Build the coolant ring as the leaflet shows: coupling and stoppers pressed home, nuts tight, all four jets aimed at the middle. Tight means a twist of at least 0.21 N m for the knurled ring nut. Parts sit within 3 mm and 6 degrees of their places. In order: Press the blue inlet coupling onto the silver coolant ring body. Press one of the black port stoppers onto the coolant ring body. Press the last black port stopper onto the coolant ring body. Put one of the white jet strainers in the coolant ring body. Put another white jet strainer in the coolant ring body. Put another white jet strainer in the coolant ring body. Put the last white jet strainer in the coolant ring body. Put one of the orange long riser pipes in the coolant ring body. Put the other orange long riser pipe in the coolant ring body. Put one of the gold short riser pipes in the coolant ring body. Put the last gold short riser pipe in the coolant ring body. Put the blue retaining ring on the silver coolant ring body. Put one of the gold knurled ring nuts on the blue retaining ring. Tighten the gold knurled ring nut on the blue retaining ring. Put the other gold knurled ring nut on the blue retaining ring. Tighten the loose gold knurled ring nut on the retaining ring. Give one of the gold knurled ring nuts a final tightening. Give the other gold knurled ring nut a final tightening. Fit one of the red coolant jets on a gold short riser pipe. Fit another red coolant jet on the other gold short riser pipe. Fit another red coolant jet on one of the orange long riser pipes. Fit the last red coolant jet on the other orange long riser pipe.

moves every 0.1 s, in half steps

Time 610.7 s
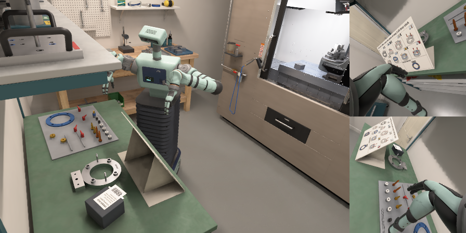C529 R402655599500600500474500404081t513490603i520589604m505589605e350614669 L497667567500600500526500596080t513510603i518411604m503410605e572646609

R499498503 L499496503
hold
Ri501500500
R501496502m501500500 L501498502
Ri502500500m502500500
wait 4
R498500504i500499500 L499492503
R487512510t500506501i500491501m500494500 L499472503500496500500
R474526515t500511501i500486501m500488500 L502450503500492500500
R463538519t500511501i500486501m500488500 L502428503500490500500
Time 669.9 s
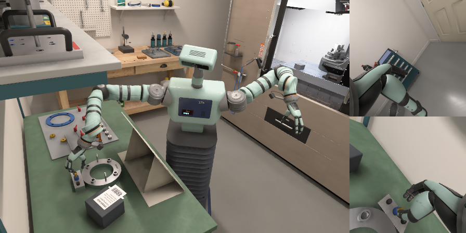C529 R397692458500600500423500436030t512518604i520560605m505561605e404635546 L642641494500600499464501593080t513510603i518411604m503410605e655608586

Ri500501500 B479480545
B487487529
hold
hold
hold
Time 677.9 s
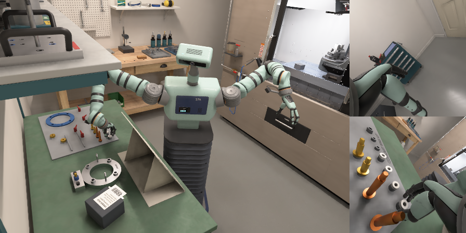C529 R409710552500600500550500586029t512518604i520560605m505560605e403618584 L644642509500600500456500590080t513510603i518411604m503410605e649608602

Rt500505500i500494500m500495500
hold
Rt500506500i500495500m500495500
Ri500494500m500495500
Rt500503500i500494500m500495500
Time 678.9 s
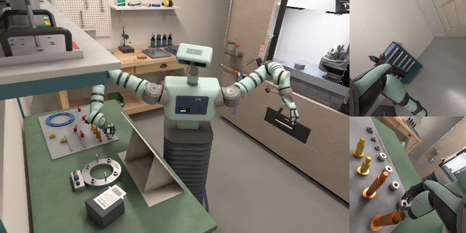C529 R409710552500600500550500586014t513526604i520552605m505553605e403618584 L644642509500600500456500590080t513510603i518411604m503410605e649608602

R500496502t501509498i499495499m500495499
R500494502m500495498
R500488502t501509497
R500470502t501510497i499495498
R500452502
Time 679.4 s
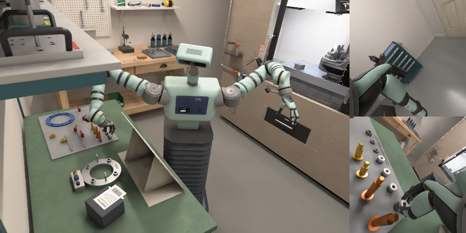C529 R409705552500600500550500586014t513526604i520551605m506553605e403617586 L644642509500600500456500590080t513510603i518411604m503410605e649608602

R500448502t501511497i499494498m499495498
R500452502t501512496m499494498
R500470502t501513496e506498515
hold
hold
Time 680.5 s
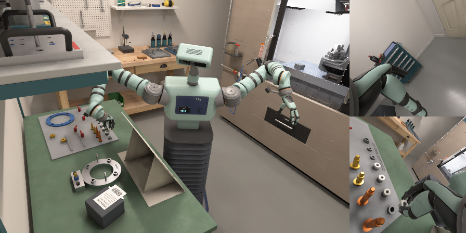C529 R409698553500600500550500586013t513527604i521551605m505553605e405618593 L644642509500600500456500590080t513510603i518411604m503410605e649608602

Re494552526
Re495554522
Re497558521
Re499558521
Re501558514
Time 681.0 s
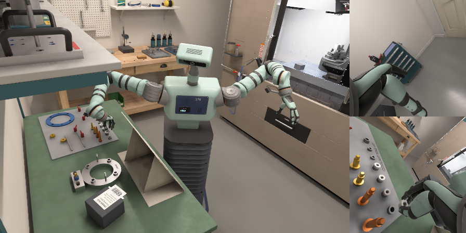C529 R409698553500600500550500586013t513527604i521551605m505553605e404634599 L644642509500600500456500590080t513510603i518411604m503410605e649608602

Re503552514
Re504550509
Re504540507
Ri498493497m500493497
hold
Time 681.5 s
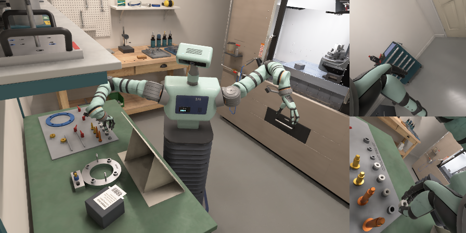C529 R409698553500600500550500586013t512527604i520551605m505553605e405645602 L644642509500600500456500590080t513510603i518411604m503410605e649607602

hold
hold
R502474500
R501450496500498500500
R500446475500486500500e488446468
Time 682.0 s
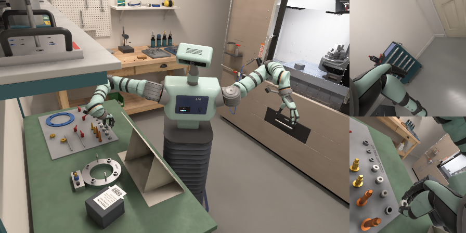C529 R409693552500600500550500587013t512527604i520551605m505552605e404641601 L644642509500600500456500590080t513510603i518411604m503410605e649607602

R503450452500474500500e480440443
R504464433500468500500e479444421
R502480423500464502500e482446408
R503492419500464500500e489456402
R504496421500464500500
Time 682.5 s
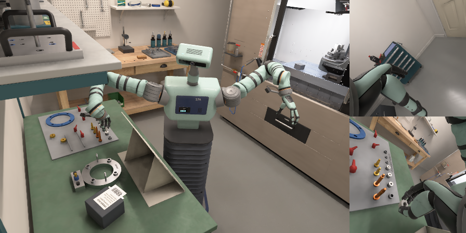C529 R410685534500600500522500598013t512527604i520551605m505552605e400626579 L644642509500600500456500590080t513510603i518411604m503410605e649608602

R504496421498462500500
R504496421498462500500
R504496423498462500500
R504496421498462500500
R504496421498464500500
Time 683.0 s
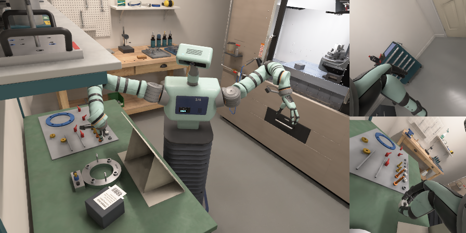C529 R411685511500600501486499599013t512527604i520551605m505552605e402621555 L644642509500600500456500590080t513510603i518411604m503410605e649608602

R502496421498464500500
R502496421498462500500e528486429
R502496421498462500500
R502494421496462501500
R502496421497462503500
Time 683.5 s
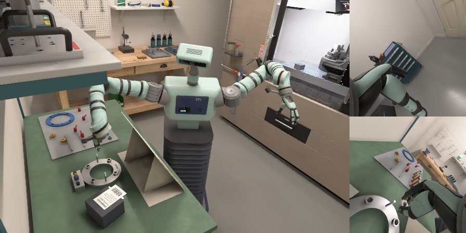C529 R412685488500600501452500588013t512527604i520551605m505552605e409618535 L644642509500600500456500590080t513510603i518411604m503410605e649608603

R502496421499462502500
R501496419498462500500
R502498421498462500500
R500502424496462501500
R499518435496464501500
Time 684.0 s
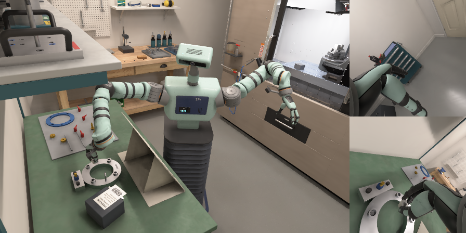C529 R412686466500600501424500565013t512527604i520551605m505552605e420620520 L644642509500600500456500590080t513510603i518411604m503410605e649608603

R499536447498468500500
R499544469498478500500
R497546488496486501500
R496538499
R497528503
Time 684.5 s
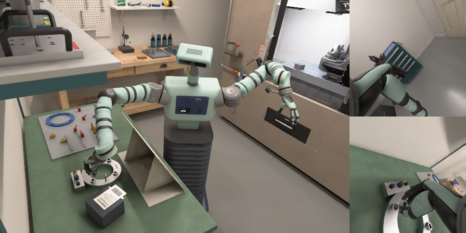C529 R413698458500600500413500550013t512527604i520551605m505552605e423627515 L644642509500600500456500590080t513510603i518411604m503410605e649608603

R499514502
R499502502
hold
hold
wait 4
Rt500512496i499494498
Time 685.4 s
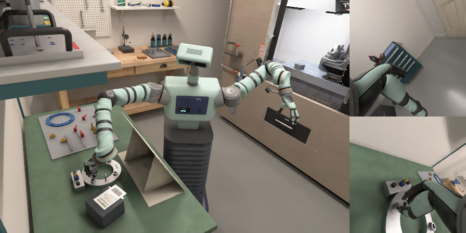C529 R412700458500600499413500550013t512527604i520551605m505552605e422628514 L644642509500600500456500590080t513510603i518411604m503410605e649608603

hold
hold
hold
hold
R500500502
R500502502
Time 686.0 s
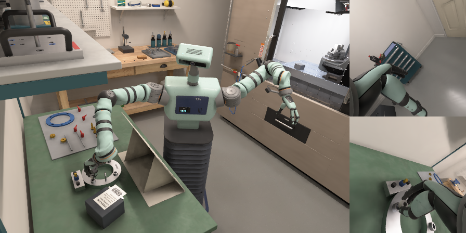C529 R412700458500600499413500550013t512527604i520551605m505552605e423628514 L644642509500600500456500590080t513510603i518411604m503410605e649608603

R500502500
R500502500
R500504502
hold
R500502502
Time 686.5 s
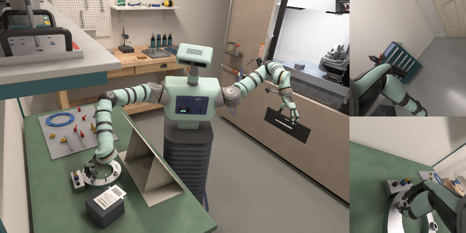C529 R412702457500600499413500550013t512527604i520551605m505552605e423629514 L644642509500600500456500590080t513510603i518411604m503410605e649608603

R500502502
hold
hold
R500498502
hold
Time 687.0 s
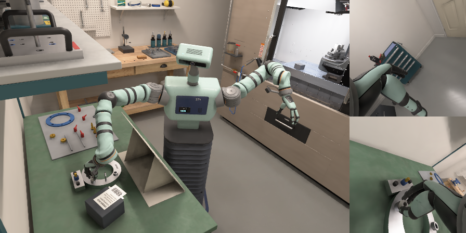C529 R413703457500600499413500550013t512527604i520551605m505552605e423630514 L644642509500600500456500590080t513510603i518411604m503410605e649608603

hold
hold
Rt502512497i499494499
hold
hold
hold
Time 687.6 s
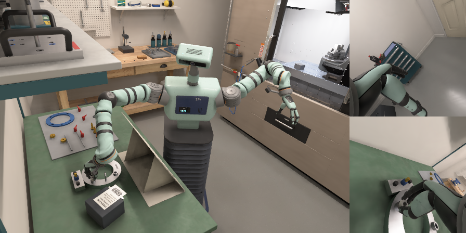C529 R413703457500600499413500550013t512527604i520551606m505552605e423630514 L644642509500600500456500590080t513510603i518411604m503410605e649608603

hold
R500502502
R500504502
R500506502
R500506502
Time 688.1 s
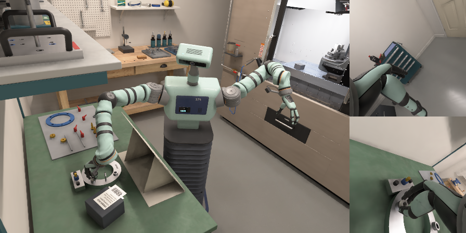C529 R412704458500600499413500550013t512527604i520551606m505552605e423630514 L644642509500600500456500590080t513510603i518411604m503410605e649608603

R500504502
R500504502
hold
hold
hold
hold
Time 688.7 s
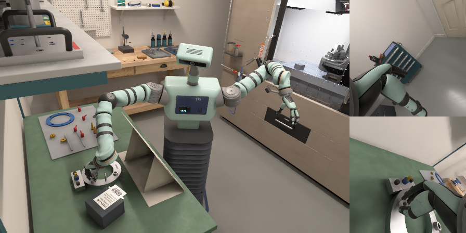C529 R412705458500600499413500550013t512527604i520551606m505552605e423631513 L644642509500600500456500590080t513510603i518411604m503410605e649608603

hold
R500498502
hold
Ri498493497
hold
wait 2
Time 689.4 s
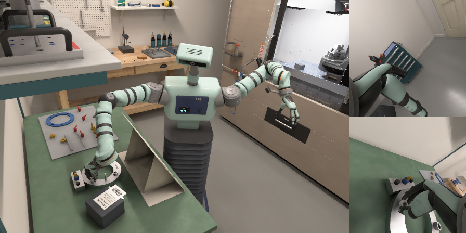C529 R412705458500600499413500550013t512527605i520551605m505552605e423631513 L644642509500600500456500590080t513510603i518411604m503410605e649608603

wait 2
Rt501509497i499495498m500495498
Rt500503500i500499500m500499500
Rt500499500i500501500m500501500
Rt500499500i500501500m500502500
Rt500498500i500502500m500502500
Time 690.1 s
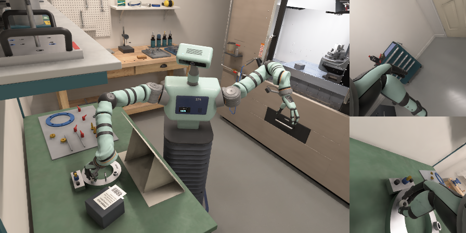C529 R412705458500600499413500550016t512525605i520553605m505554605e423631513 L644642509500600500456500590080t513510603i518411604m503410605e649608603

Rt500498500i500502500m500502500
Rt500493500i500507500m500506500
Rt500492500i500510500m500510500
Ri500507500m501508500
R499496502t501497500i500503500m501503501
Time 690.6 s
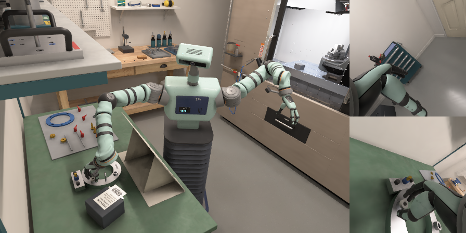C529 R413705458500600499413500550033t512518605i520562605m505563605e423631513 L644642509500600500456500590080t513510603i518411604m503410605e649608603

hold
hold
R500492502m500499500
R500476502
R500458502
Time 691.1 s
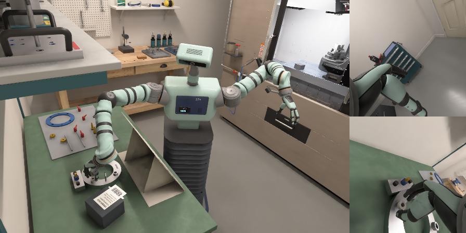C529 R412702458500600499413500550033t513517605i520562605m505562606e423630514 L644642509500600500456500590080t513510603i518411604m503410605e649608603

R500442502
R500428502
R500424502
R500426502
R499432502
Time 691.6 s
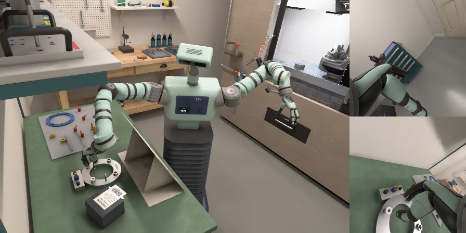C529 R413683458500600499413501550033t513517605i520562605m505562606e423620517 L644642509500600500456500590080t513510603i518411604m503410605e649608603

R499438502
R500448502
R500460502
R500476502
hold
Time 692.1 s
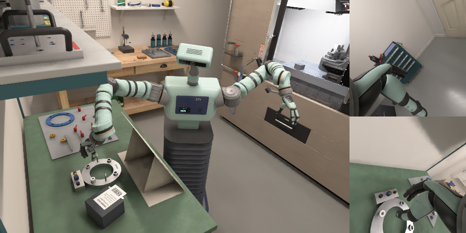C529 R413673458500600499413500550033t513517605i520562605m505562606e424614519 L644642509500600500456500590080t513510603i518411604m503410605e649608603

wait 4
R499498502
hold
hold
hold
B503502494
B512509480
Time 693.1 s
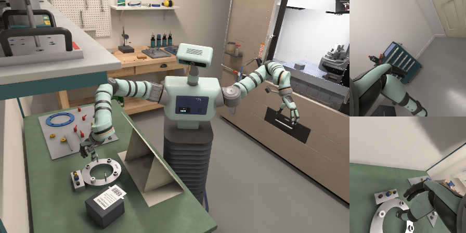C529 R412673458500600499414500551033t513517605i520562605m505562606e424614519 L644642508500600500457500590080t513510603i518411604m503410605e649608601

B523516463
B531521450
B535523443
B535523443
B530520451
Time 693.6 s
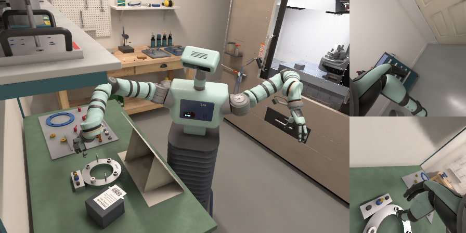C529 R401673464499600500425500566033t513517605i520562605m505562606e424614523 L639643470500600500474500597080t513510603i518411604m503410605e660608562

B520514466
B509507484
hold
hold
hold
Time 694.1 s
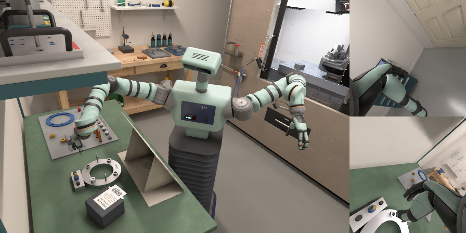C529 R397673470500600499429501570033t513517605i520562605m505562606e423613525 L634641461500600499480501598080t513510603i518411604m503410605e662608550

hold
hold
hold
hold
hold
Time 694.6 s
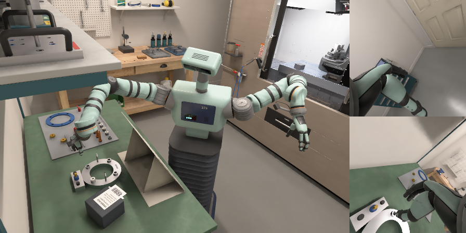C529 R397673468500600500429500570033t513517605i520562605m505562606e423614525 L634642459500600500480500598080t513510603i518411604m503410605e662608550

R505500527t500498500i500501500m500501500
R512506548500502500500
R517508566500514500500 L500498500
R519510578500526500500
R520512584502532499500
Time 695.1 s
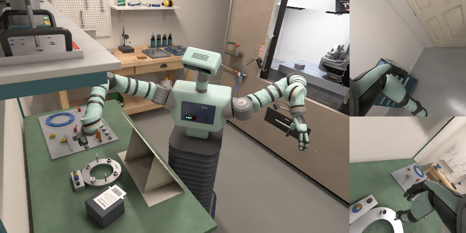C529 R400675482499600499436500577036t513515605i520563605m506563606e418612536 L634642460500600500480500598080t513510603i518411604m503410605e662608550

R521510586501536497500
R523510585501540497500
R524512587502540499500
R522512588502538499500
R521512586502538499500
